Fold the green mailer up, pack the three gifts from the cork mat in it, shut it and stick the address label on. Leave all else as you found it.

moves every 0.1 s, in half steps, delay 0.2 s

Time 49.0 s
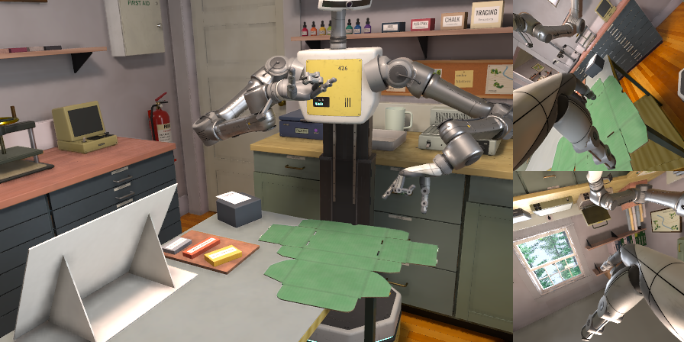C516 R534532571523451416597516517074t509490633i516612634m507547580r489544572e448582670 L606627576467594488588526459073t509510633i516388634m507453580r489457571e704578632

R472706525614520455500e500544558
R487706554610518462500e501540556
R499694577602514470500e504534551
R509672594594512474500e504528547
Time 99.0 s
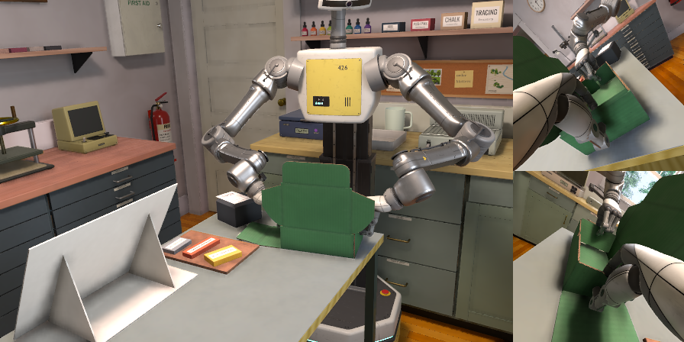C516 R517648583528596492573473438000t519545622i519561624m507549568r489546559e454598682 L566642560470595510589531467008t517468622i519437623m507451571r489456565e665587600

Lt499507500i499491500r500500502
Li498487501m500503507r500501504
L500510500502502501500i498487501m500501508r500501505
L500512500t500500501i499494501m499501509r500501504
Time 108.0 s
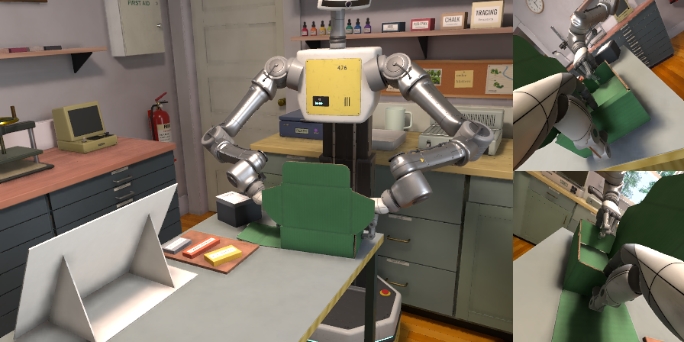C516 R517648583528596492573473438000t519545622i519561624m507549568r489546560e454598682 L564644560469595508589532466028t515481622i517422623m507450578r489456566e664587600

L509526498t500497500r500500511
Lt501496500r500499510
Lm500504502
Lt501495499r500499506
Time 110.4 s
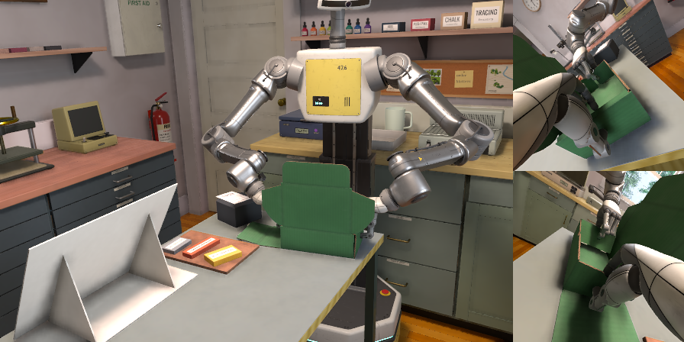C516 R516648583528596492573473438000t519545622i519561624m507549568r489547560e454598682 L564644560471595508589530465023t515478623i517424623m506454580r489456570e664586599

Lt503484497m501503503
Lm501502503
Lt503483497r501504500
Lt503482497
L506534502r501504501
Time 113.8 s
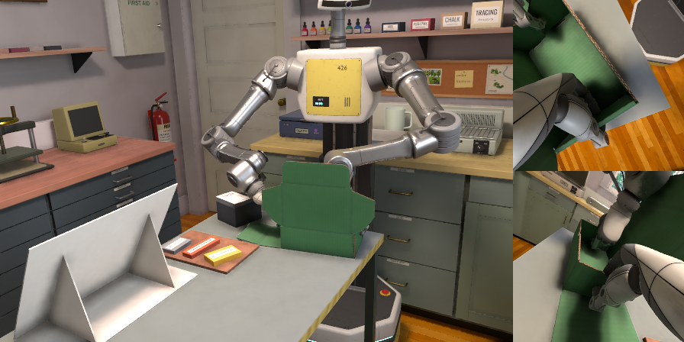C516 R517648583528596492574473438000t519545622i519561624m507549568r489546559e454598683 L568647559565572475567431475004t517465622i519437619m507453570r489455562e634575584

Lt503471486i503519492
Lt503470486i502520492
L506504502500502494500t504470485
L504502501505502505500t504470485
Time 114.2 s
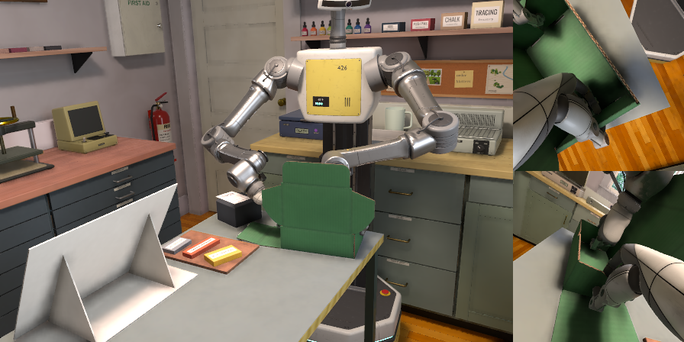C516 R517648583528596492574473438000t519545622i519561624m507549568r489546559e454598683 L568647559566571475567429476005t517466622i521437619m507452568r489454560e633574584

L502500501510502517500t504470485
L502498501510502524500t504470484
L502496501511502528500t504470484
L499494502511502528500t504471485i503519490e542498507
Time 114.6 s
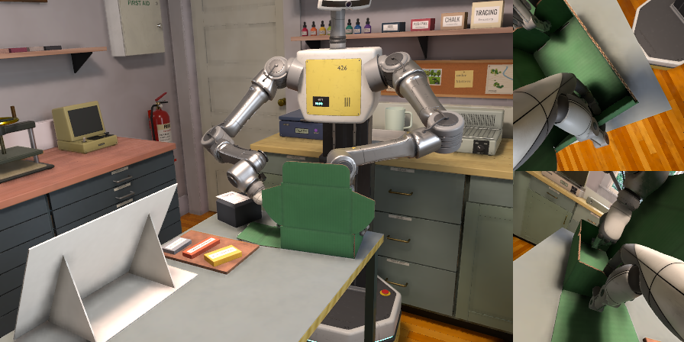C516 R517648583528596492574473438000t519545622i519561624m507549568r489546559e454598683 L568647559558578478573438473004t517464622i520437621m507452568r489454560e637575584

L498494501511500528500t504472486i503520489
L496496501507500519500t503473486
Lt504473486
Lt504474486
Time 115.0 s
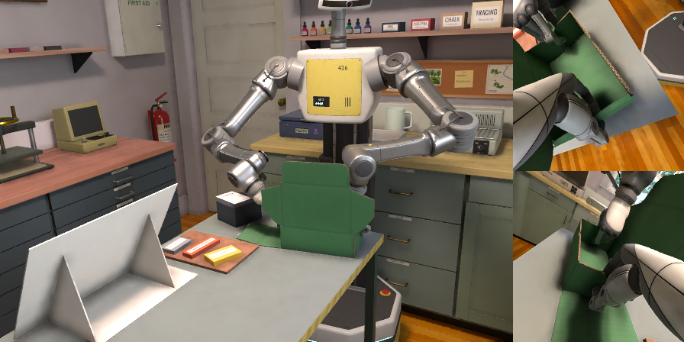C516 R517648583528596492574473438000t519545622i519561624m507549568r489546559e454598683 L568646559540590485584457468001t518462621i519438622m507452568r489454560e647575586

L493498502t504474486
L493498502498500499500t504474486
L495498503504500509500t504474486
L496498501509500521500t504474486
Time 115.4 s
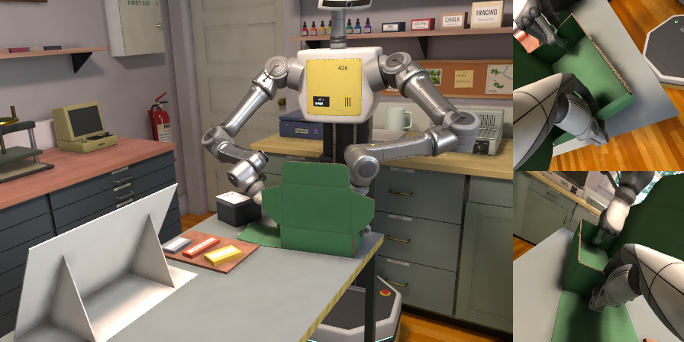C516 R517648583528596492574473438000t519545622i519561624m507549568r489546559e454598683 L568646559539591485585458467001t518462621i520438622m507452568r489454560e648575587

L498496501511500528500t504474487
L498494501510500530500t503473486i503517489
L500500500508498523500t504472486i503515490
L500508500504498514500t504471485i502513491m500502499
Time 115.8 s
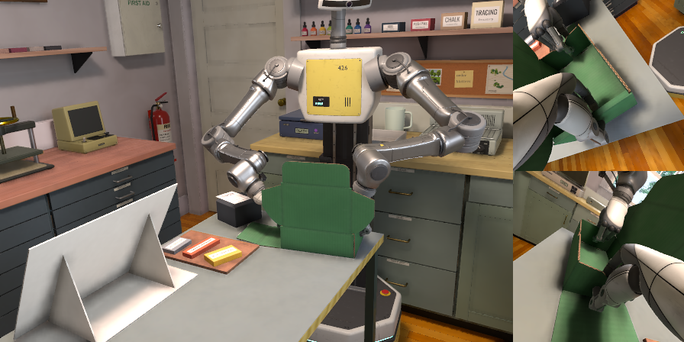C516 R517648583528596492574473438000t519545622i519561624m507549568r489546559e454598683 L567646559524596490590474465001t517463622i520442621m507449569r489454560e653576589

L500514500504498509500t504472485i502512492m500502500
L500520500504498507500t504471486i502511493
L500524500504498507500t504471486
L502530499504498507500t503471488i503513490
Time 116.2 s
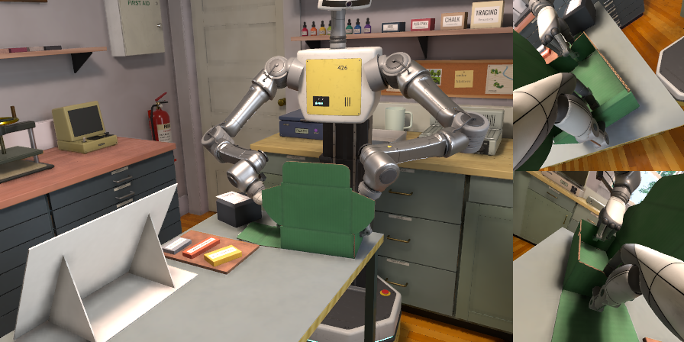C516 R517648583528596492574473438000t519545622i519561624m507549568r489546560e454598682 L567646559516599493592483464002t517465621i521445619m507448569r489454560e656577591

L502536499506498508500t503471488
L504540499506500508500t503471488i503512491
Lt503470488i502511493m500503500
Lt503469488
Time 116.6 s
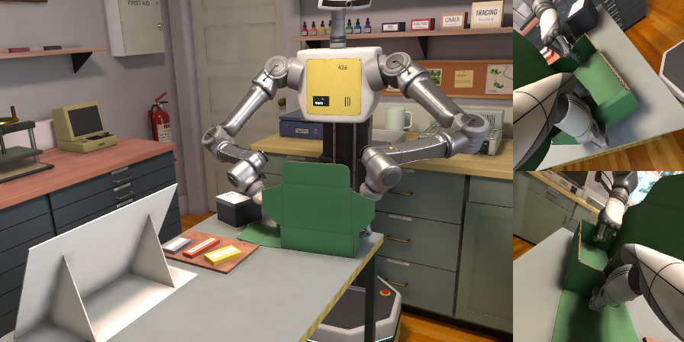C516 R517648583528596492573473438000t519545622i519561624m507549568r489546560e454598682 L566647560512599493592486464003t517467621i521446617m507449568r489453558e657578591

Lt503469488
L506536500t503469488m500502500
Lt503471489i501508495
Lt502475492i500504498
Lt502478494i500502500
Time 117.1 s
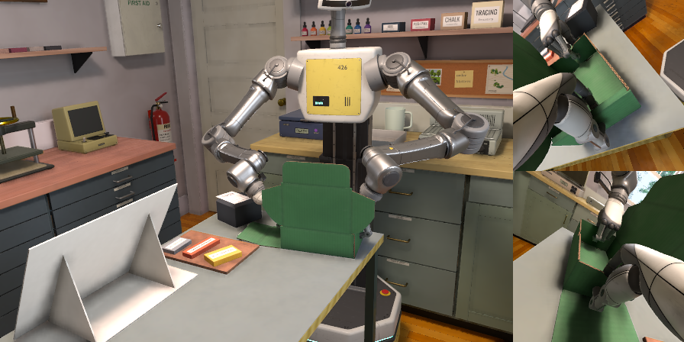C516 R517648583528596492573473438000t519545622i519561624m507549568r489546560e454598682 L566647559511599492592487464003t517468621i522447616m507449568r489453558e657579592

Lt502480495i500500501
Lt502482496i500498502
Lt501482496
Lt501483496i499498501
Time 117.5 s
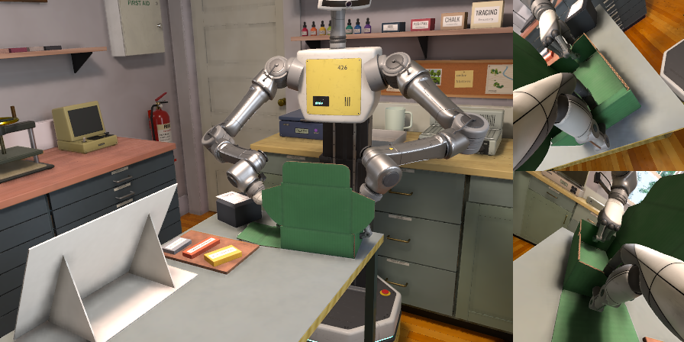C516 R517648583528596492573473438000t519545622i519561624m507549568r489546560e454598682 L566648559511599492592487464004t517468621i521447617m507449567r489454557e657579592

Lt501483496i499498501
Lt501484497
Lt502484497
Lt502484496i500499500
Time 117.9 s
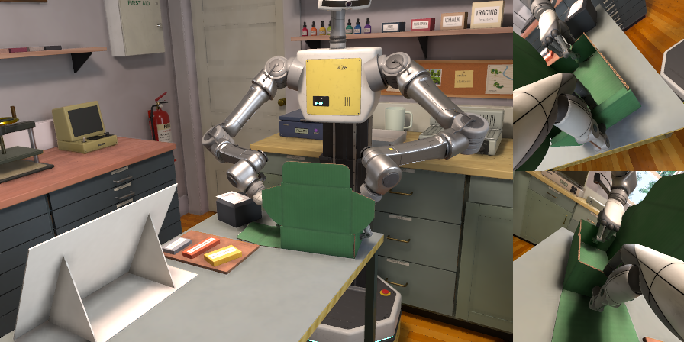C516 R517648583528596492573473438000t519545622i519561624m507549568r489546560e454598682 L566648559511599492592487464006t517469621i520444618m507449567r489454557e657579592

Lt502484496
Lt502484496
Lt502484496
Lt502484496
Lt502484496
Lt502484497
Lt502484497
Lt502484496
Lt502484496
Lt502484496
Lt502484496
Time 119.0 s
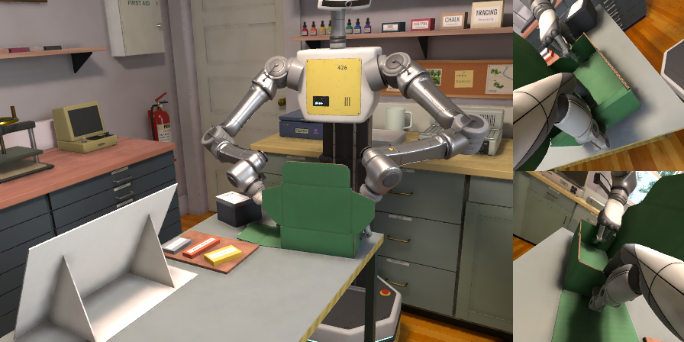C516 R517648583528596492573473438000t519545622i519561624m507549568r489546560e454598682 L566648559511599492592487464007t516469622i520443619m507449567r489454556e657579592

Lt502484496
Lt502484496
Lt502484496
Lt502484496
Lt502484496
Lt502484496
Lt502484496
Lt502484496
Lt502484496
Lt502484496
Lt502484496
Lt502484496
Lt502484496
Lt502484496
Lt502484496
Lt502484496
Lt502484496
Lt502484496
Lt502484496
Lt502484496
Lt502484496
Lt502484496
Lt502484496
Lt502484496
Lt502484496
Lt502484496
Lt502484496
Lt502484496
Lt502484496
Lt502484496
Lt502484496m500502501
L509526498t502475492i501508496m500502502r500500505
L508520500t504468487i503514491r500500504
Lt504468487m500502501
L508522500t504466486i502511493
R501500498500500500500 L501502498500500500500t504467486
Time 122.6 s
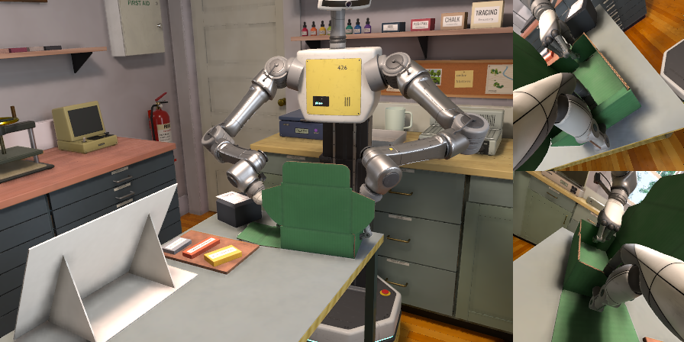C516 R517648583528596492573473438000t519545622i519561624m507549568r489546560e454598682 L566648559511599492592487464003t517468622i521447617m507449568r489454557e657579592

Lt504467485
Lt504468485i502512492r500500502
Lt504468485
Lt504468485
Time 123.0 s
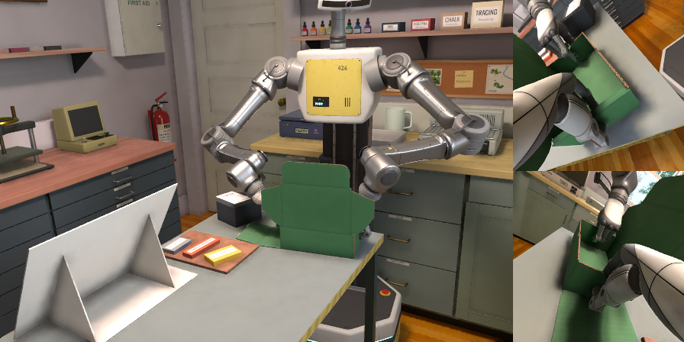C516 R516648582528596492574473438000t519544622i519561624m507549568r489547560e454598682 L566647559512599490592485463002t517467623i521447617m507449569r489453558e657579591

Lt504468485
Lt504468484
R505508505 L507514506509496505500t504468484
R507514506 L510520509512494508500t504468484
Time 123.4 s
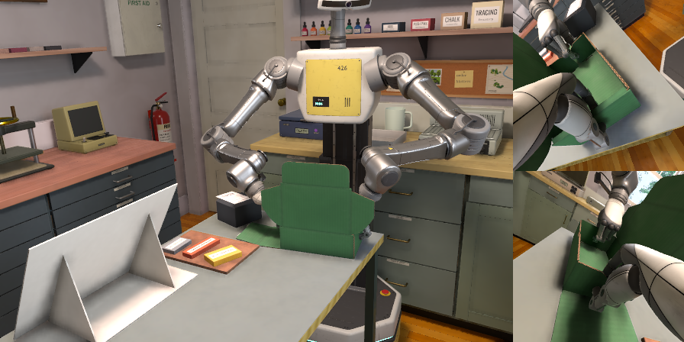C516 R516648583528596492574473438000t519544622i519560624m507549568r489547560e453598682 L566647559512599491592486463002t517467623i521447618m507449569r489453559e657578591

R506520508 L512518510513494506500t504467484
R508524508 L510512507t503472489i502509494
R507526506 Lt501489497i500503498m500501500r500500501
Lt500500499i500499500m500499500
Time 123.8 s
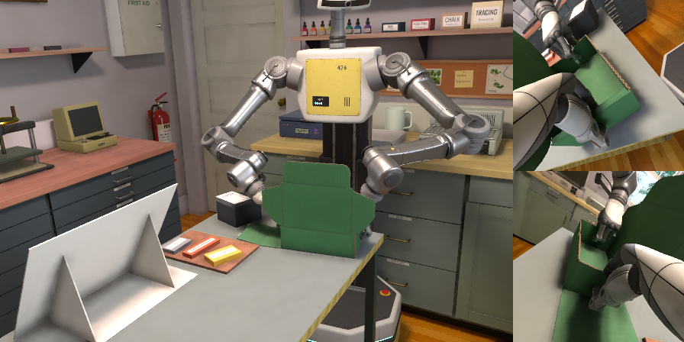C516 R517648583528595491574472438000t519545621i519561624m507549568r489547560e454598683 L566647560510599494592488464003t517468623i521448618m507450569r489453558e658579592

Lt500500499
L508512502t500500499i500498500
Lt500499500r500500501
Lt500501500i500497500m500501500
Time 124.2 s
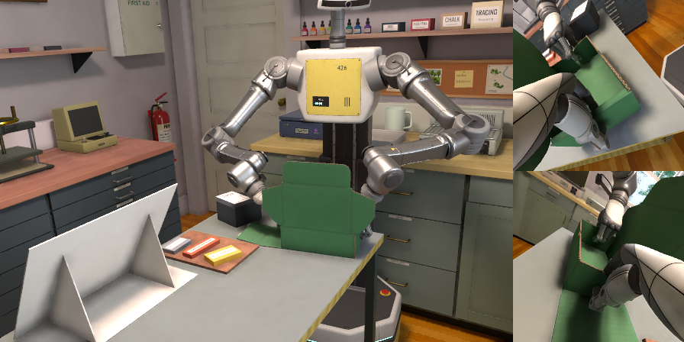C516 R517648583528595490574472438000t519545621i519561624m507549568r489547560e454599683 L566647560510599496593490464007t516471623i521446618m507449569r489453558e658579592

Lt500504499i499490502m500501502r500501504
Lt499507498i497480504m500503505r500504506
Lt499507499i496477505m500505508r500502509
Lt499503500i497487503m500504509r500502515
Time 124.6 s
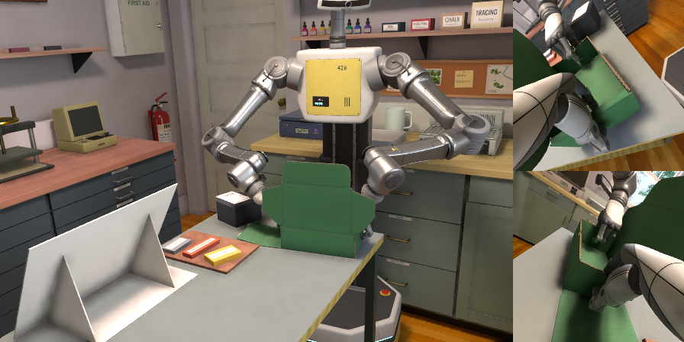C516 R517648583528595490574472439000t519545621i519561624m507549568r489547560e454599683 L566647560509600497593491464013t516474623i520439619m507449570r489454558e658579592

Lt500499500i499497501m500501507r500501515
Lt501496500m500500507r500501514
Lm499500506r500500510
R506524508 Lm500500502r500500508
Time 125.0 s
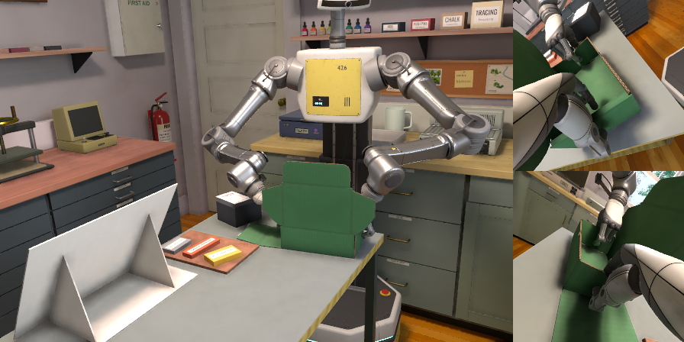C516 R517648583528595490574472438000t519545621i519561624m507549568r489547560e454599683 L566647560509600497593491464023t515477622i517423623m507453579r489456571e658579592

Li500501501r500501505
L509506498m500501500
L511496499504498507500r500502502
L511486497508498517500m500501499
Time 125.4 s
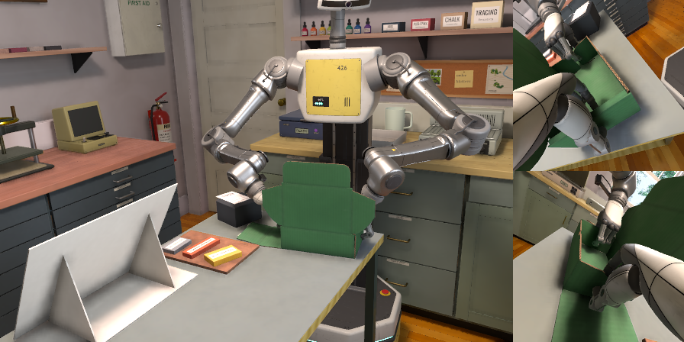C516 R517648583528595490574472438000t519545621i519561624m507549568r489547560e454599683 L566648560509600497593491464020t516475622i517424623m507452582r489455577e658579592

L511478497510500524500r500503500
L509474496510500524500m500501498
L509484498511500526500r500500495
L507496498514500531500r500498496
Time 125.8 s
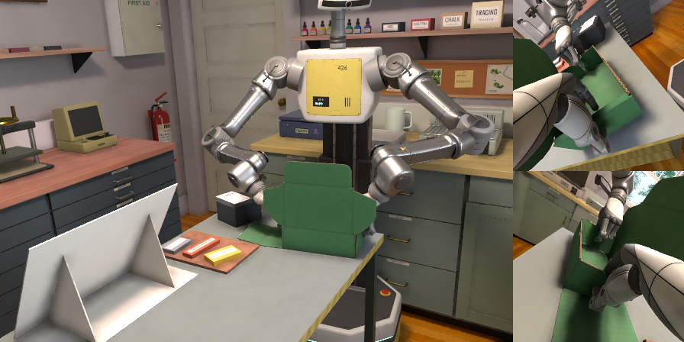C516 R517648583528595490574472439000t519545621i519561624m507549568r489547560e454599683 L566644560497600502593503464020t516475622i517425624m507453582r489457579e662579594

L507502498516498533500r500498495
L509506496514498533500m500500499r500500496
L507514498508500523500r500500497
L502524499t500499500
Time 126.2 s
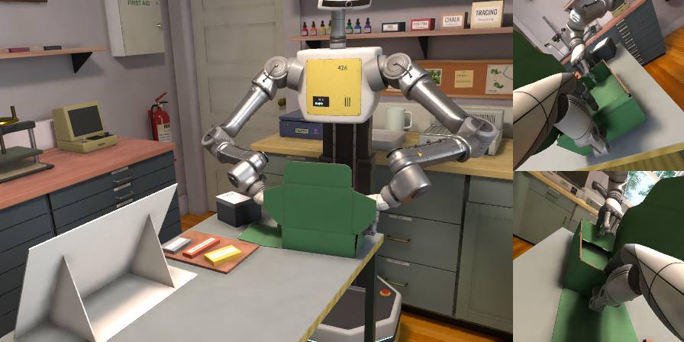C516 R517648583528595490574472439000t519545621i519561624m507549567r489547560e454599683 L567642560475596511590527466020t515475622i517424624m507453580r489456574e665583598

L500528500
L498530501t501497500m500502501
L498534501t501496500m500502501
L495536503t501495500
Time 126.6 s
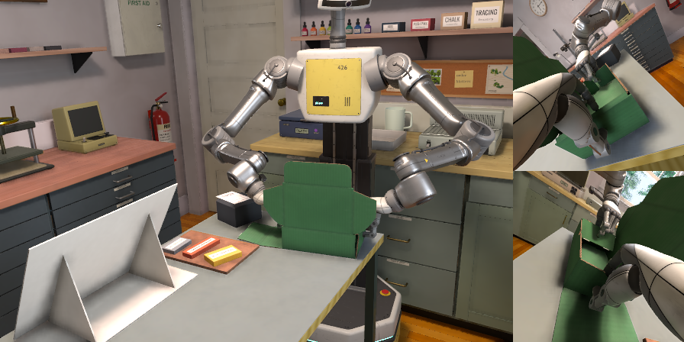C516 R517648583528595490573472438000t519545621i519561624m507549567r489547560e454599683 L566643560468594511588534466023t515477622i517424624m507451577r489456569e665586600

L495540505t500496500i500503499m500503505
L493542504t501492499i501507498m500502503r500500502
L495542505t501487498i502510497m500502501r500500499
Lt501483497i502512496m500500499r500499498
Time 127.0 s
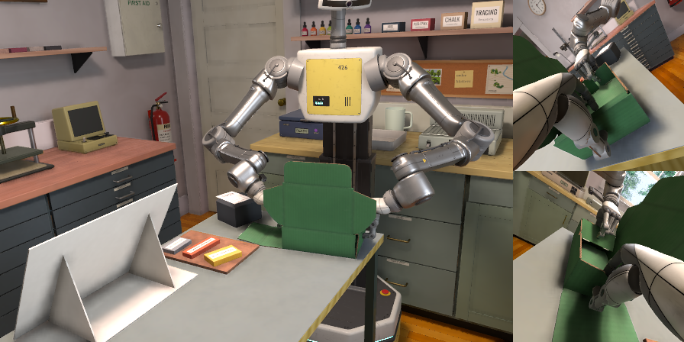C516 R517648583528595490573472438000t519545621i519561624m507549567r489547560e454599683 L565643560468594510588533466025t515480622i517425624m507451574r489456567e664587600

Lt502483497m500500499r500499498
Lt502482497m500501499r500499498
Lt502480497i502512496m500501499r500500498
Lt502479497i502513496
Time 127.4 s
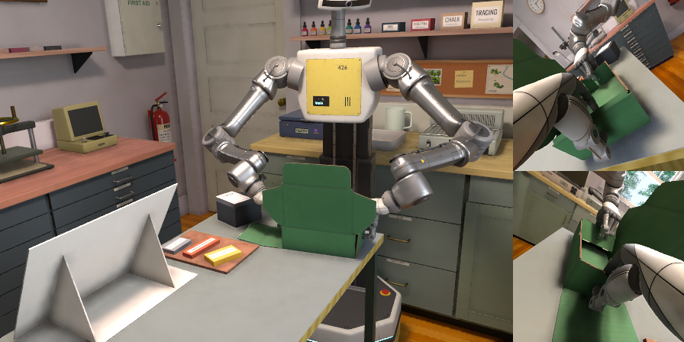C516 R517648583528595490573472438000t519545621i519561624m507549567r489547560e454599683 L564644560469595510588532466027t514482621i518428622m507449571r489453563e664587600

Lt502477497i502514496r500501498
Lt502477497
Lt502477497
Lt502478497
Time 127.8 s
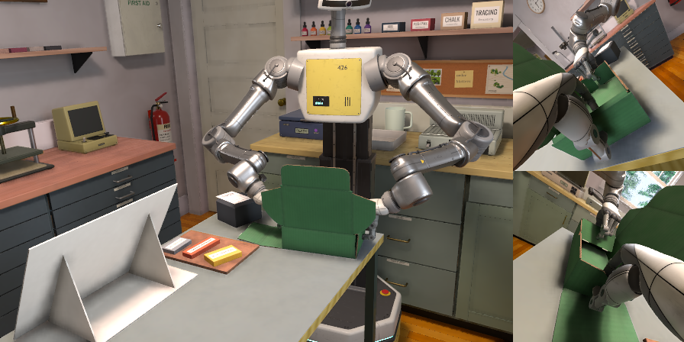C516 R517648583528595490573472438000t519545621i519561624m507549567r489547560e454599683 L564644560469595510588532466027t515482621i518429621m507448570r489453561e664587600

Lt502476496i502515495
L501524504t503467492i504523490
L503512503t504464491i505525488
L503500503508500502500t504464490
L505488504t504465490
L505488504t504464488e505492497
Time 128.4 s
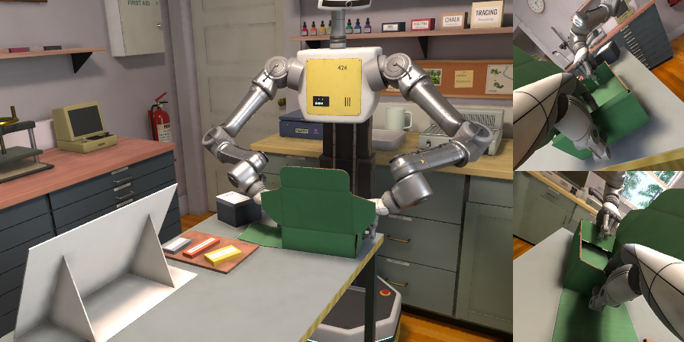C516 R517648583528595490574472438000t519545621i519561624m507549567r489547560e454599683 L565644560470595511588532466026t515481622i518429622m507448570r489454560e664587600

L503492505t504465487
L501496504t503466487m500501498
L501498502t503467487
L504500501t503467487
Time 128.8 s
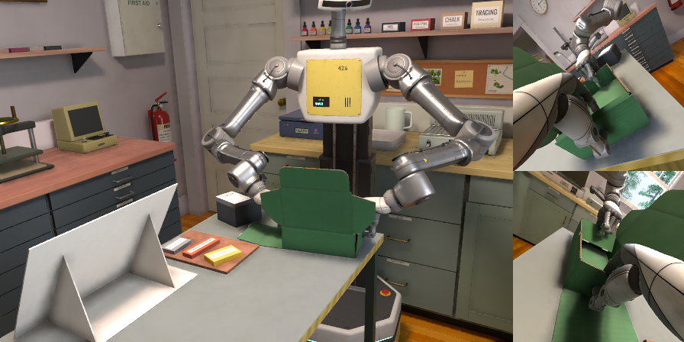C516 R517648583528595490574472439000t519545621i519561624m507549567r489547560e454599683 L565642560469594513588534467021t515478624i518432622m507449571r489454560e665586599

L506502500500500500500t503467487m500502499
L506506500t503468487m500501499
L504510501t503467486i505525486m500501499
L502514501t503468487
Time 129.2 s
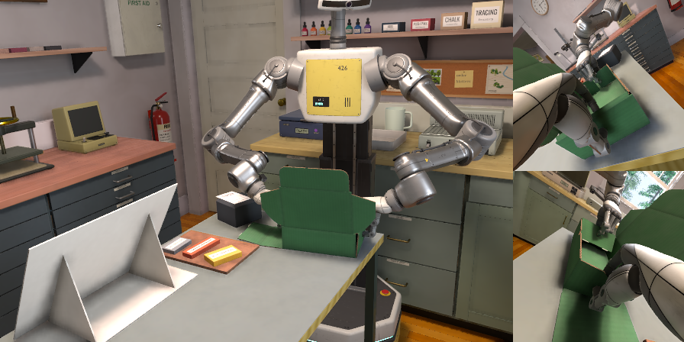C516 R517648583528595490574472439000t519545621i519561624m507549567r489547560e454599683 L566642560469594513588534467019t515477624i518432622m507450569r489454560e666586600

L502518501t503468487
L501520502t503468487i505526486
Lt503469487
L501518502t503469488
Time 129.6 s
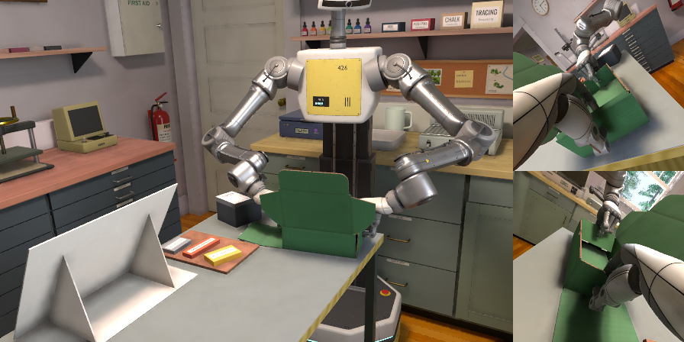C516 R517648583528595490574472438000t519545621i519561624m507549567r489547560e454599683 L566643560468594513588534467017t516474623i519431622m507450567r489454560e665586600

Lt503469488
Lt503469488
Lt503469488
Lt502473490i504522488
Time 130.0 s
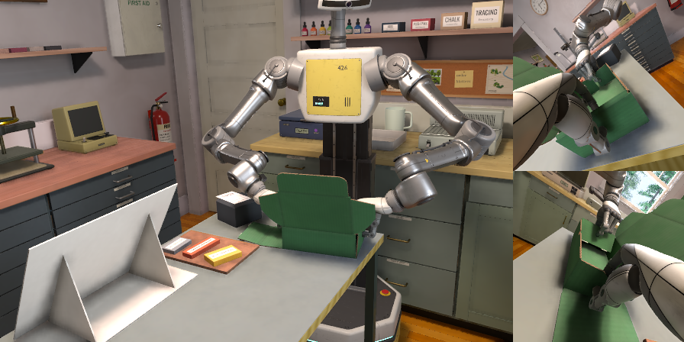C516 R517648583528595490574472438000t519545621i519561624m507549567r489547560e454599683 L566643560469594512588534467017t516474623i518432622m507450567r489454560e665586600

L499512502t501488497i502510496m500500501
L499504504t500501500i499500500
R503522505502500501500 L498498506502500501500i499499500
R502518507499500502500 L496492505t500501500i499499500
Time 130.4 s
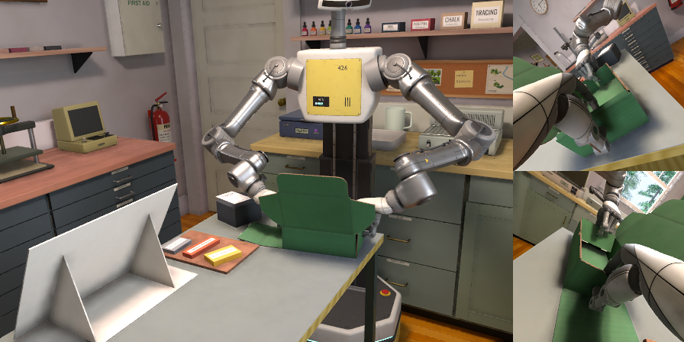C516 R517648583528595490574472438000t519545621i519561624m507549567r489547560e454599683 L566643560469594512588534467017t516474623i520432622m507450567r489454560e665586600

R502516507497500503500 L497492503
R504512507495500503500 Lt500501499i499497500r500500501
Lt500503499i499495500
L499498504t499503499
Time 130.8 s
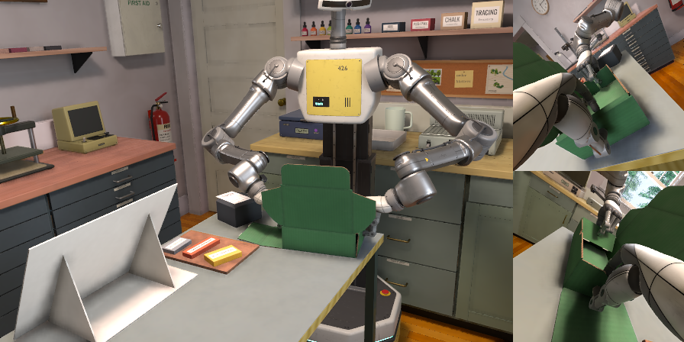C516 R517648583527596487574471439000t519545621i519561624m507549568r489547560e454599684 L566642561469594513588534468021t515477623i519430622m507450567r489454560e666586600

Lt500502500i500498500
Li499499502m500503510r500503508
Lt501495500i500501501m500503513r500503510
L497502503t501483497i502513496m500502508r500502506
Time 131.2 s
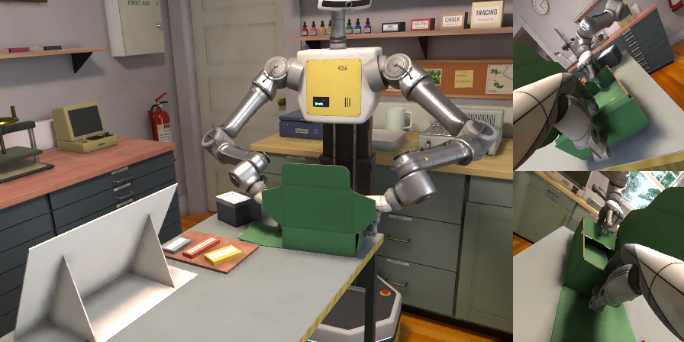C516 R517649583526595486574471440000t519545621i519561624m507549568r489547560e454600685 L566641561468594513588534468027t514481622i518425622m507450567r489454561e666586600

L495502505t503472492i505524489m500500499r500499499
L495502505t503468489i505525486r500500497
Lt503468489i503515492r500500497
Lt504464487i501511497m500500497r500499497
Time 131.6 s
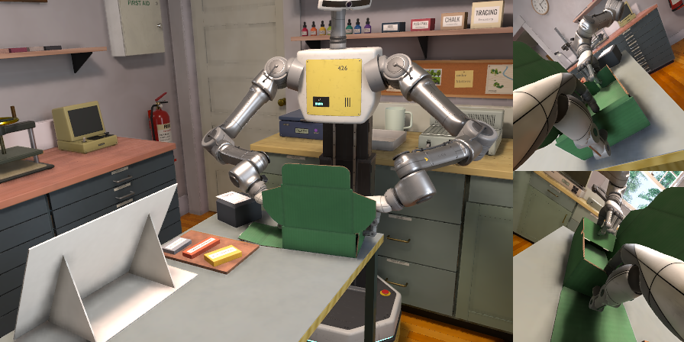C516 R517649583526595486574471440000t519545621i519561624m507549568r489547560e454600685 L566642561469594513588534468018t515478622i520435620m507452578r489456569e666586600

R501510504500502500500 L497498503t504464486i500507499r500499497
L499498504t504465486m500500497r500499497
L499498504t504469487i500505498m500500497r500499497
L499498502t503471488i500503499r500499497
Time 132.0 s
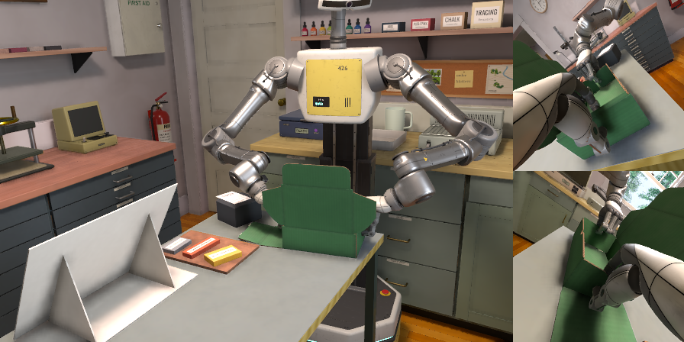C516 R518649583526596486574471440000t519545621i519561624m507549568r489547560e454600685 L566642561470594512589533468011t516475623i522446616m507450578r489455565e666585600

Lt503475490i500502500m500500497
Lt503478492i500500501m500500497r500499498
Lt503480492i500499501m500500497r500499499
Lt502482493i499498501m500501497
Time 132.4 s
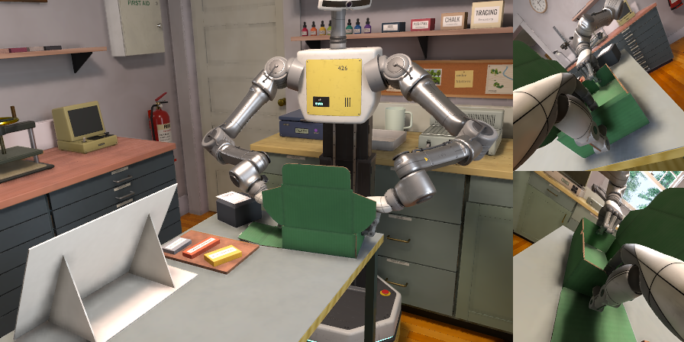C516 R517649583526596486574471440000t519545621i519561624m507549568r489547560e454600685 L566642561470594513589533467010t516472622i520444618m506447577r489454561e666585600

Lt502485494i499498501
Lt502486495i500498501
Lt502485495
Lt502484495i500501500
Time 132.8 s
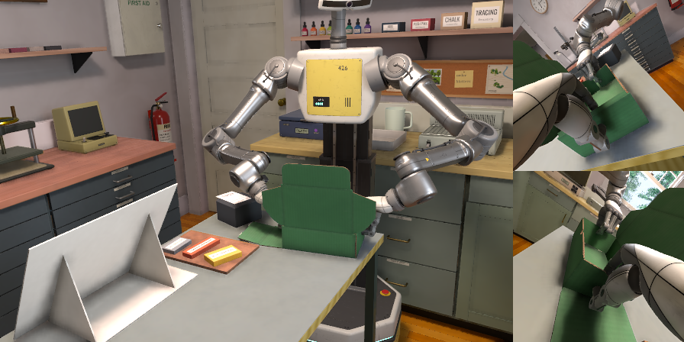C516 R518649583526596486574471440000t519545621i519561624m507549568r489547560e454600685 L567642560469594513589533468011t516471622i520441620m506445574r489453560e666585600

Lt502482494i500504498m500502499
L495500505t502482494
R501510504502500499500 L495502505500500500500t503479493i501507498
R500506506504500499500 L497508503499500498500t503479493i501506499
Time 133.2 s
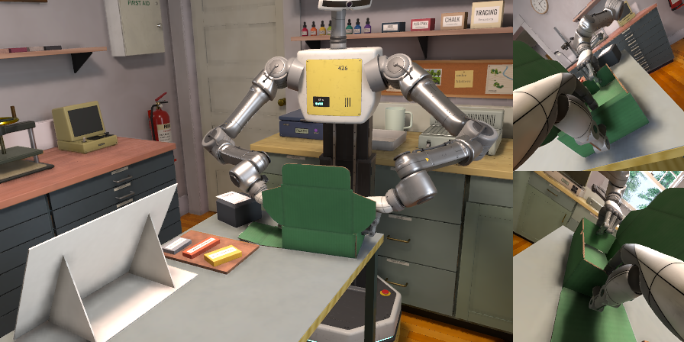C516 R518649583526596486574471440000t519545621i519561624m507549568r489547560e454600685 L567642560469594513589533468012t516471622i520440621m506446574r489453560e666586600

R500504506507500498500 L499512502499502498500t503481494i501504499
R501502504507500498500 L499516502499502498500t502483495i500501500
R501502502 L499516504501502498500t502488496i499498501m500502500
R501504502502500499500 Lt501493498i499496502
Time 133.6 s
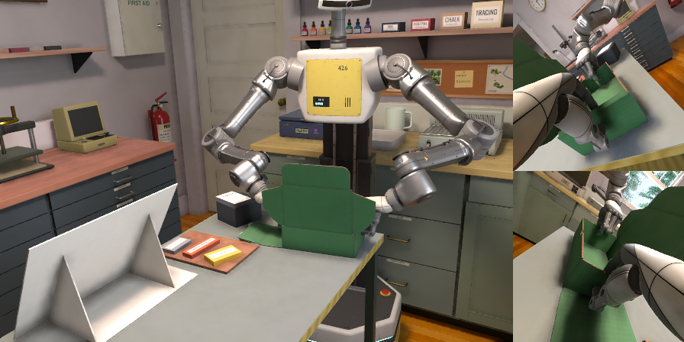C516 R518648584526596487574472439000t519545622i519561624m507549568r489547560e454599685 L567642560471595512589532467009t516469621i520442621m506446573r489453560e666585600

Lt500496499i499495501
Lt500497500m500503500
Lt500498500m500504501r500501502
Lt500495500i500502499
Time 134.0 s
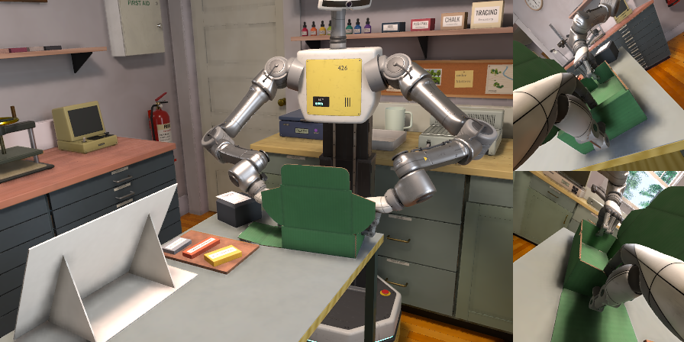C516 R518648584527596490574472439000t519545622i519561624m507549568r489547560e454599684 L567643560472595511589530466009t517468621i519438623m506446571r489453560e666585599

Lt501490498i501507497m500504501r500501502
Lt501486496i502511495
Lt501487498i501506500
Lt498498507i498490510m500503503r500500501
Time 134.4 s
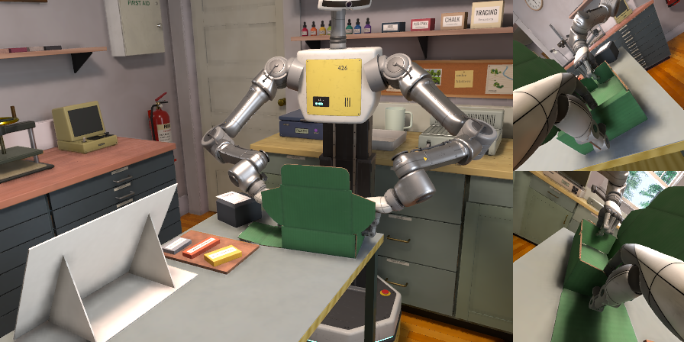C516 R517648584527596490574472439000t519545622i519561624m507549568r489547560e454599684 L567643560472595511589530466010t516469621i519437622m507448570r489454562e666585599

Lt495518514i496466515m500504506r500501503
Lt493532512i496454510m500502505r500501506
Lt494536505i499460502m500504508r500501506
Lt496526499r500501506
